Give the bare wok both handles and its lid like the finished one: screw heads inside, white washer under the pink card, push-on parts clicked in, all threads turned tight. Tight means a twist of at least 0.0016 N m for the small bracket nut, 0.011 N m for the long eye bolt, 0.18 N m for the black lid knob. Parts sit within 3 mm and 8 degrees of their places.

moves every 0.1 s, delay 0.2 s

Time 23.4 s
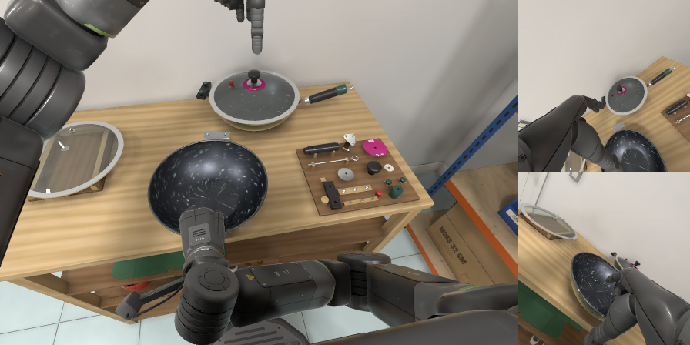C552 R470625307491594533474465590072t515488623i516605624m506543575r490540566l479539559e549622286 L497545360500600500517500402096t515512623i523394624m506394625r490460566l478461560e439536307 E490552

Re495471533
Re494470531
R503497501499500499500t500509501i500496501e497473526 Lt500496501i500507501m500504500
R511493508498499496500t500515501i500491501e506479520 Lt500490501i500513501m500510500
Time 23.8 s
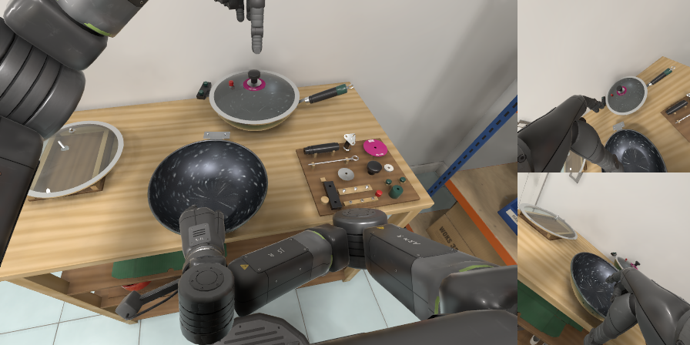C552 R470625307491594533474465590072t515488623i516605624m506543575r490540566l479539559e548611302 L497545360500600500517500402096t515512623i523394624m506394625r490460566l478461560e439536307 E490552

R521487517496498492500t500516501i500488501e519482516 Lt500489501i501514500m500512500
R532482528493497488500t500513500i500487500e530479517 Lt500487500i501511500m500512500
R539478535492497486500t500514500i500487500 L501500498501501501500t500488500i500512500m500512500
R542479537491499485500t500514500i500487500 L500503497503504505500t500488500i500513500m500512500e495495499
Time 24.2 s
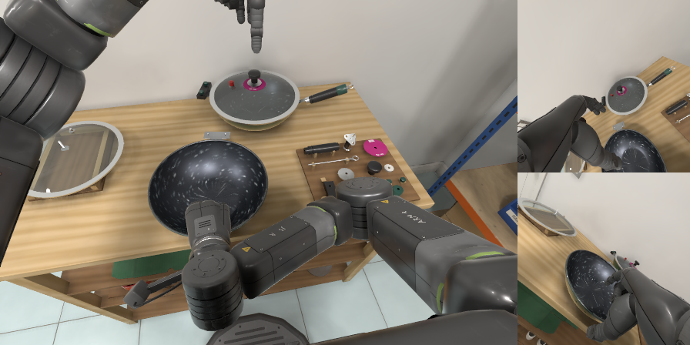C552 R472620310496595530471470591053t515502624i516596625m506543575r490540566l479539559e548598311 L494542360500600500518500402082t515503624i523408625m506403625r490460566l478461560e437533307 E490552

R542481537490502485500t500513500i500487500 L499505495506507509500t500487500i500510500m500512500e489489497
R542483537490505486500t500510500i500488500e531468512 L497507491509511514500t500490500m500507500e484483494
R543486538489508487500t500508500i500488500e532454515 L497510489511514517500t500497500i500502500m500505500e481480493
R543488538489512489500t500508500i500489500e532444515 L497511489512515518500t500498500m500504500e483477491
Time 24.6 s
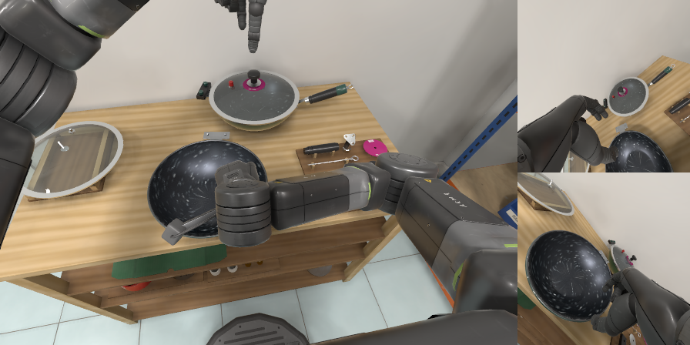C551 R493613331515597518465488593028t515519624i516579625m506543575r490540566l479539559e566589323 L498545365493600504512505401052t515488624i524422625m506418625r490460566l478461560e438533312 E490552

R544491538489515490500t500500499i500498500e529443510 L497512491511514518500t500495499i500504499m500504499r500500499l501500499e487480491
R545494539490517492500t501515496i501484496m500500498r500500498l500500499e526446505 L497512491510513520500t499500500i500501500m501501500r499500500l501500500e493486494
R546495541491520494500t500502500i500496500m500500499r500499500l500500501e523451500 L497511491509513521500t499500500r499500500e498492497
R546498540491522497500m500500501r500500501e518470497 L497511491508512521500t500501500r500500501e500494498
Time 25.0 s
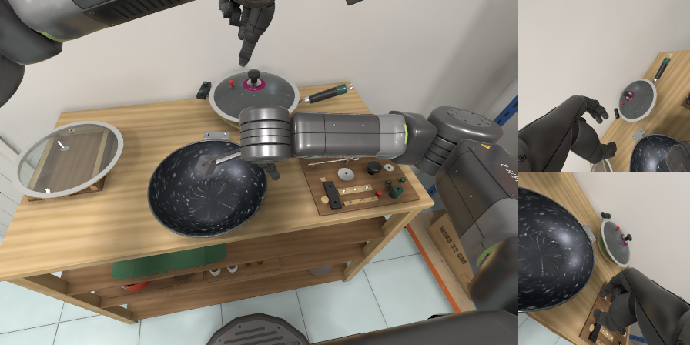C552 R511610341533594498481508598013t515527624i516566625m506543575r490540566l479539559e578570322 L495551356471593524488521403042t515482624i524425625m506425625r490460566l479461560e430525303 E490552

R546500539492524499500t500498501i500501501m500500501r500500501l500500501e515488495 L497511491508511522500i500499500
R544504537494524501500t502518494i503482493m500500498r500501498l500500498e512499495 L497512491508511522500
R543505536496525502500t500501500i500501500m500501500r500500499l500500499 L497512491508511522500
R542507533497525503500t499496502m500500501r500500501 L497511492508510522500r500500499
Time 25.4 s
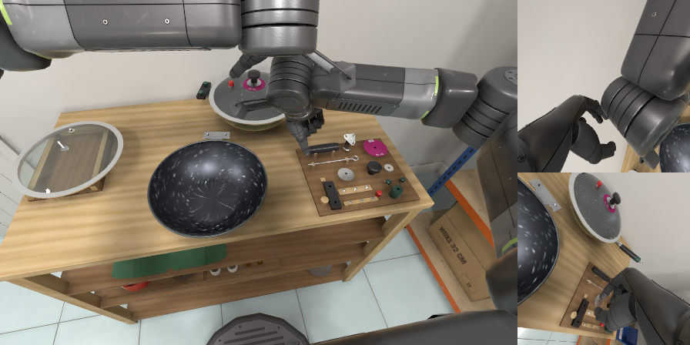C552 R531609357533591475512522597007t515531624i516561625m506543574r490540566l479539560e587556321 L493556354450576542464526410042t515482624i524425625m507425625r490460567l479461560e430522302 E490552

R540508531498524505500i498510503r500500501 L496511492507509523500
R539510530499524507500 L496511492506509524500
R538511529501524508500 L496511492506509524500
R537512528502524509500 L495512492506508524500
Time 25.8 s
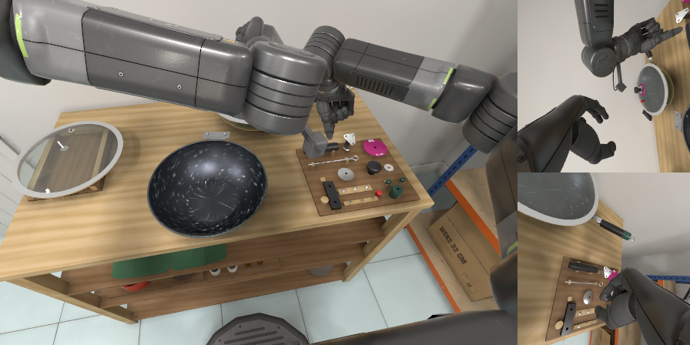C551 R549611378517590460544530585005t515532624i516561625m506544575r490540566l478539559e591556325 L493559357436551558444520420042t515482624i524425625m507425625r490460566l479461560e433518307 E490552

R536512527503523510500e503504497 L495512492506508524500
R535514525504522511500e501507499 L495511493506508524500e510499501
R535515524504522511500 L495511493506508524500e507507504
R534516523505522512500 L494512493506507523500e503515506
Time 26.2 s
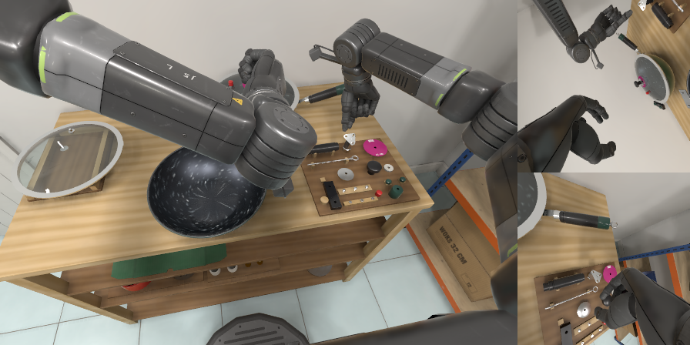C551 R564616390490591460566537566007t515531625i515562625m506544575r490540566l478539559e592559324 L491563355431522569430504429042t515482624i524425625m507425625r490460566l479461560e437515306 E490552

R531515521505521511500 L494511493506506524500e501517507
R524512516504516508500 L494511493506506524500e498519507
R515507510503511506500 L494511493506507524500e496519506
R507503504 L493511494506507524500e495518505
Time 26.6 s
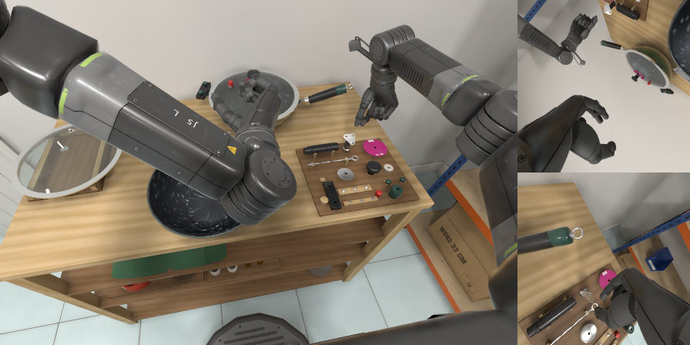C551 R577623401463589472577546545007t515531625i515562625m506544575r490540566l478539559e591563325 L489567353437492577425484436042t515482624i524425625m507425625r490460566l479461560e439520308 E490552

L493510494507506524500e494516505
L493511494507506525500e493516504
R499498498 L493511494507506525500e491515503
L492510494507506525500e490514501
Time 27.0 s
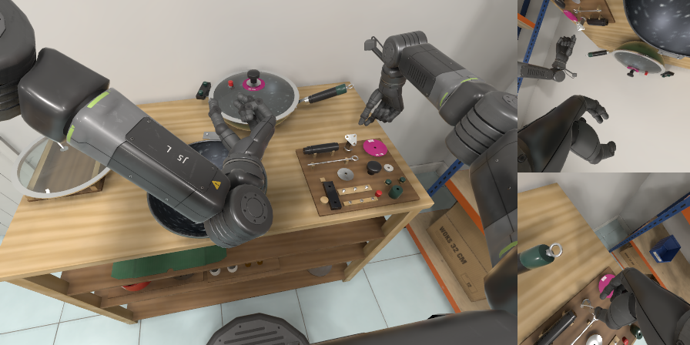C551 R581626404456587478578549539007t515531625i515562625m506544575r490540566l478539559e589563325 L487571351455461580429460441042t515482624i524425625m507425625r490460566l479461560e436529311 E490552

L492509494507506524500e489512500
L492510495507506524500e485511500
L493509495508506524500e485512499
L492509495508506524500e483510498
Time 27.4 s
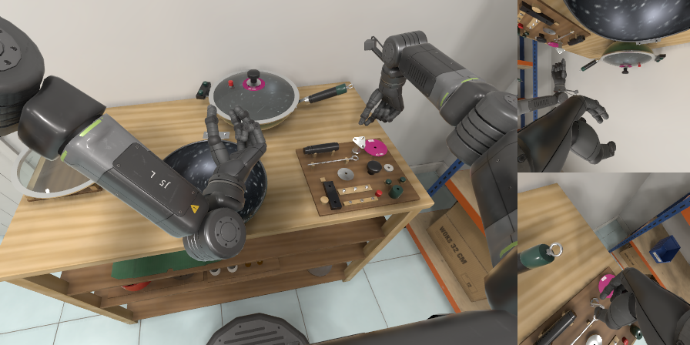C551 R581626404456587478578549539007t515531625i515562625m506544575r490540566l478539559e589564325 L486574349476443579440445442042t515482624i524425625m507425625r490460566l479461560e432533311 E490552

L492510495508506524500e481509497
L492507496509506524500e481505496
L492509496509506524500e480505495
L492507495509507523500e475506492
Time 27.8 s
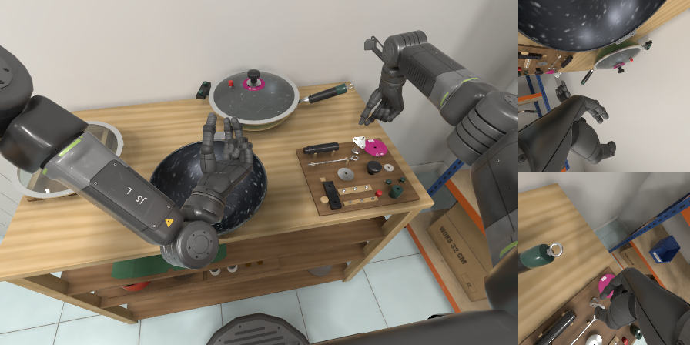C551 R581625404456587478578549539007t515531625i515562625m506544575r490540566l478539559e589563325 L484578347505431573456433440042t515482624i524425625m507425625r490460566l479461560e425537310 E490552

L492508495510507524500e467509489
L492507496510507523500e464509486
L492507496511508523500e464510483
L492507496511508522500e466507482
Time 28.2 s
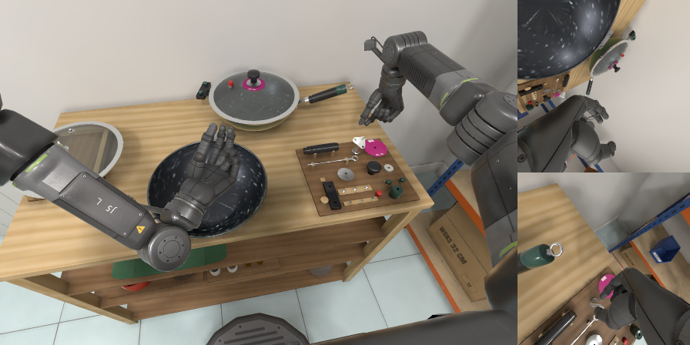C551 R581626404456587478578549539007t515531625i515562625m506544575r490540566l478539559e589563325 L483582345536430561475429434042t515482624i524425625m507425625r490460566l479461560e414540307 E490552

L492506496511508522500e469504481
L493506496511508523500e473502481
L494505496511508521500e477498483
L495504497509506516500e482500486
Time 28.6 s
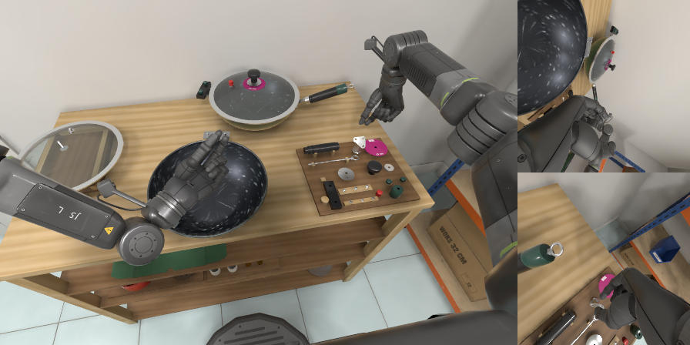C551 R581625404456587478578549539007t515531625i515562625m506544575r490540566l478539559e590563325 L481585343564438545489434425042t515482624i524425625m507425625r490460566l479461560e400542300 E490552

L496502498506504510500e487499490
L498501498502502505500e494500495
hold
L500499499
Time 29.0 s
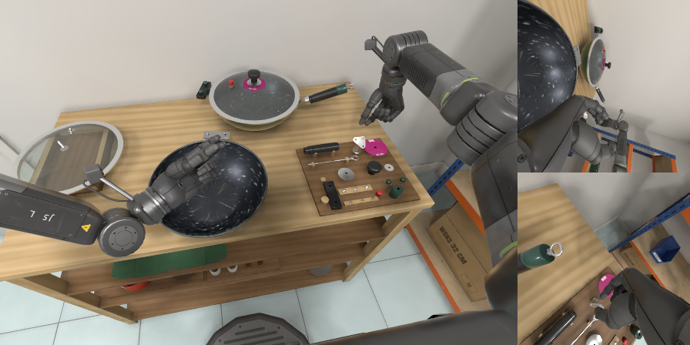C551 R581625404456587478578549539007t515531625i515562625m506544575r490540566l478539559e590563325 L480588342582452531497443418042t515482624i524425625m507425625r490460566l479461560e392542293 E490552

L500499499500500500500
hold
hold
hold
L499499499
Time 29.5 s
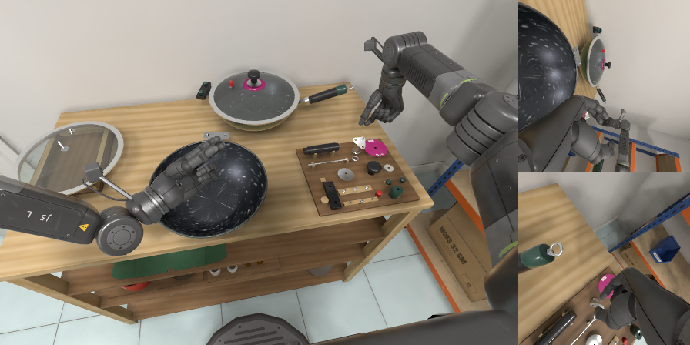C551 R581626404456587478578549539007t515531625i515562625m506544575r490540566l478539559e589564325 L480589342582452531497443418042t515482624i524425625m507425625r490460566l479461560e392543293 E490552

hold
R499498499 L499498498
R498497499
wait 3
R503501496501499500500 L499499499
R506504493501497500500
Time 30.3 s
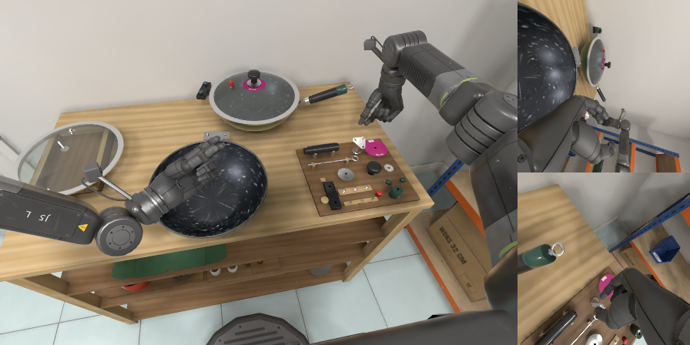C551 R581625404456587478578549539007t515531625i515562625m506544575r490540566l478539559e589563325 L480588342582452531497443418042t515482624i524425625m507425625r490460566l479461560e392542293 E490552

R509508490500496500500
R509511488500495500500
R504513489500496500500
R498514491
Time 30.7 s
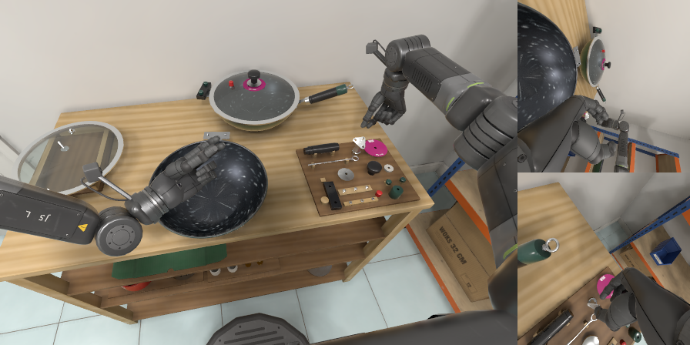C551 R583628402457587477577549542007t515531625i515562625m506544575r490540566l478539559e593565323 L480588342582452531497443418042t515482624i524425625m507425625r490460566l479461560e392542293 E490552

R494513494
R494511495
R495507496
R496504498
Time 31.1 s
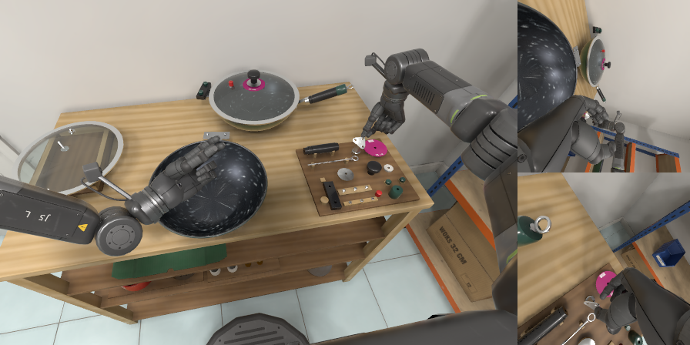C552 R583635393458587476575549544007t515531625i515562625m506544575r490540566l478539559e595569315 L479590336582452531497443418042t515482624i524425625m507425625r490460566l479461560e390544288 E490552

hold
hold
hold
Rt500504500i500498500
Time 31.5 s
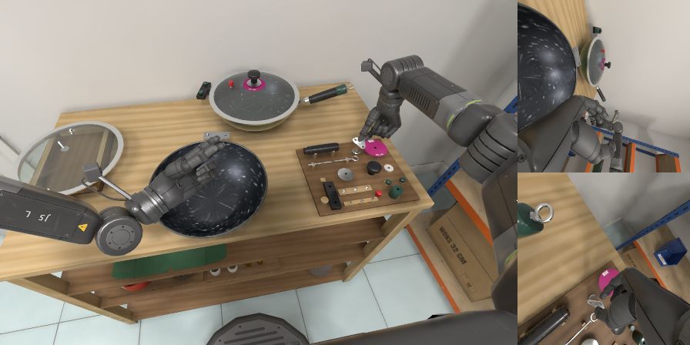C551 R582637398458587476575549544007t515531625i515562625m506544575r490540566l478539559e596569321 L480588342582452531497443418042t515482624i524425625m507425625r490460566l479461560e392542293 E490552

Rt500507500i500496500
Ri500495500
Rt500506500i500495500
Rt500505500i500495500
Rt500505500i501495500
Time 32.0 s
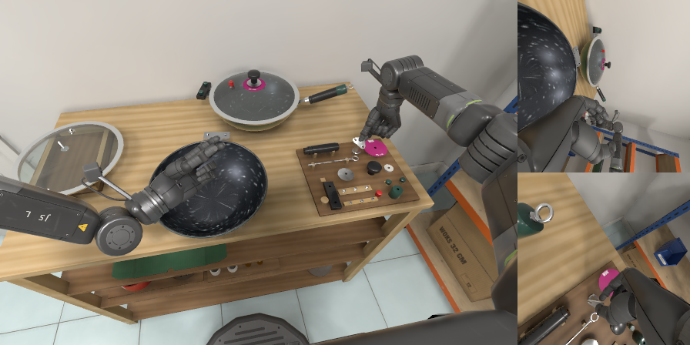C551 R582637398458587476575549544000t515538625i516558626m506543575r490540566l478539559e596569321 L480588342582452531497443418042t515482624i524425625m507425625r490460566l479461560e392542293 E490552

Rt500502500i500495500
Rt501507498i501495498m500500499
Rt502512495i502490496m500500497r500500497l501501498
R499499498t502516493i503487494
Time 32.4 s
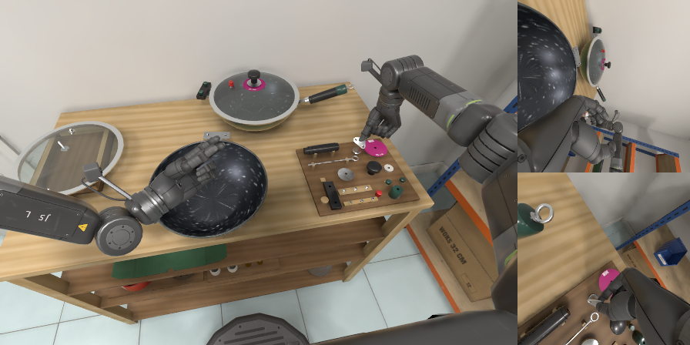C552 R582638392458587476575549544000t515540625i516554626m506543575r490540566l478539559e595571315 L479590336582452530497443418042t515482624i524425625m507425625r490460566l479461560e391544288 E490552

Rt501510496i502491496m500500497r500500497l501501497
Rt500505498i500495498m500500497r500500497
R499498499m500500497l500500498
R499495499m500500497r500500497l500500498
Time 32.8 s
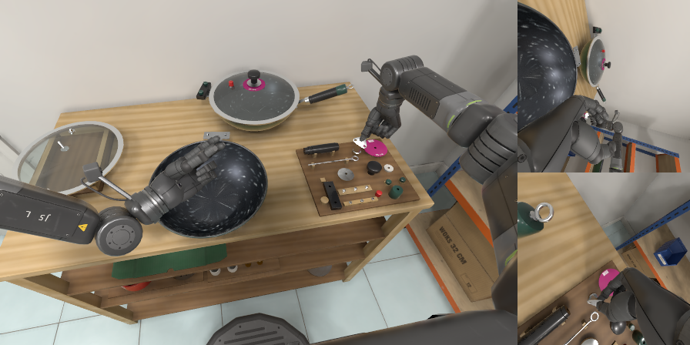C551 R582637398458587476575549544000t515543624i518554625m506544571r490540563l479540556e596569321 L480588342582452531497443418042t515482624i524425625m507425625r490460566l479461560e392542293 E490552

R499490499t501506498m500500497l500500498
R500482499
R499475498m500501498r500501499l500501499
R496467497500498501500
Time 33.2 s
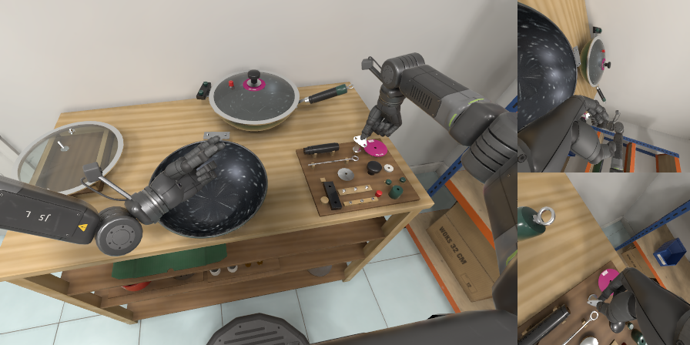C551 R582634398458587476575549544000t515542624i516554625m506544567r490540559l479540554e596569320 L480588342582452531497443418042t515482624i524425625m507425625r490460566l479461560e392542293 E490552

R494462495500495503500
R487464492500490506500
R480470488500485509500
R477475487501483510500
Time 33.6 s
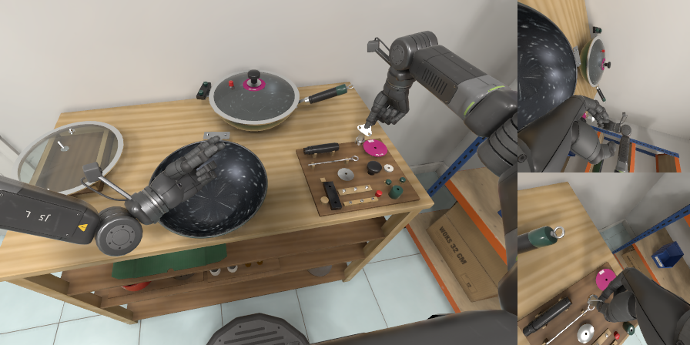C551 R581621397457586474572551548000t515542624i516554625m506545566r490541559l478541553e600564320 L480588342582452531497443418042t515482624i524425625m507425625r490460566l479461560e392542293 E490552

R476476487501482511500
R476478486501482511500i501494498r499501499
R475478486502482511500m500500499l500500499e507495495
R476479486503483510500t501507498i501493498
